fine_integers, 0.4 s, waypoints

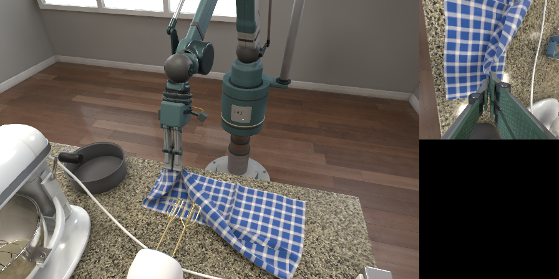R 900 -136 128, 37 -1 -93, 93 0 37, 2. Camera 1460 119 723, -75 -18 -63, -24 97 0
90017,-13576,12828,20168,20091,3770,160

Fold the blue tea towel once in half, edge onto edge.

85874,-13624,9024,19761,19849,4317,0
